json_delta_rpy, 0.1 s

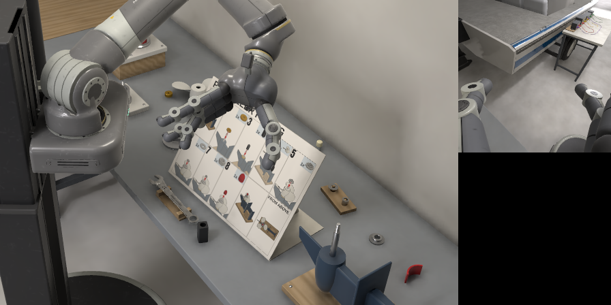R 388 -339 494, -31 -85 -43, -94 35 -1, 137, tips 0 -82 176, 30 124 158, 0 78 179, -30 124 158. Base. Camera 318 -1370 1308, 6 78 -62, 100 -3 5

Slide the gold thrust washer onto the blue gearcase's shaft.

{"arm": {"position": {"x": 9.2, "y": 22.0, "z": 0.4}, "rotation": {"roll": 0.9, "pitch": -0.1, "yaw": 2.3}, "grip": 0.79, "thumb": {"thumb_x": 0.0, "thumb_y": 2.0, "thumb_z": 0.4}, "middle": {"middle_x": 0.0, "middle_y": -4.1, "middle_z": 0.3}}}
